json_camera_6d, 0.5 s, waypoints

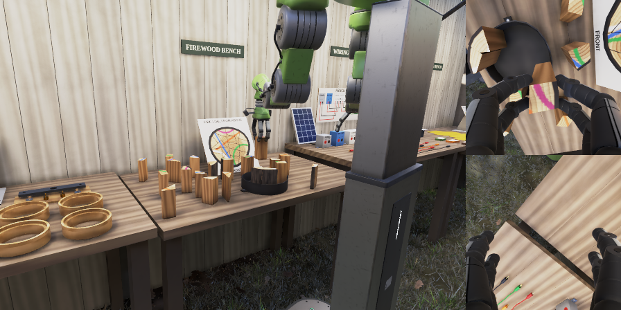R 618 -129 1510, -2 97 24, -97 -7 21, 126, tips 18 -74 147, 18 74 147, -18 74 147, -18 -74 147. L 133 -82 1403, -1 97 25, -28 -24 93, 28, tips 19 22 146, 18 -22 146, -18 -24 146, -18 26 146. Base. Camera 484, 2 -97 -25
{"right": {"position": [0.618, -0.129, 1.510], "rotation": [-0.223, 0.230, -0.947, -0.975, -0.075, 0.211], "gripper": 0.126, "thumb": [0.018, -0.074, 0.147], "index": [0.018, 0.074, 0.147], "middle": [-0.018, 0.074, 0.147], "ring": [-0.018, -0.074, 0.147]}, "left": {"position": [0.133, -0.082, 1.403], "rotation": [-0.959, 0.063, -0.277, -0.284, -0.237, 0.929], "gripper": 0.028, "thumb": [0.019, 0.022, 0.146], "index": [0.018, -0.022, 0.146], "middle": [-0.018, -0.024, 0.146], "ring": [-0.018, 0.026, 0.146]}, "base": [0.000, 0.000, 0.000]}

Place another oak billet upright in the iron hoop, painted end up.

{"right": {"position": [0.617, -0.129, 1.510], "rotation": [-0.223, 0.230, -0.947, -0.975, -0.075, 0.211], "gripper": 0.126, "thumb": [0.018, -0.074, 0.147], "index": [0.018, 0.074, 0.147], "middle": [-0.018, 0.074, 0.147], "ring": [-0.018, -0.074, 0.147]}, "left": {"position": [0.132, -0.019, 1.419], "rotation": [-0.959, 0.063, -0.276, -0.283, -0.238, 0.929], "gripper": 0.013, "thumb": [0.019, 0.009, 0.142], "index": [0.018, -0.003, 0.139], "middle": [-0.018, -0.002, 0.138], "ring": [-0.018, 0.003, 0.139]}, "base": [0.000, 0.000, 0.000]}
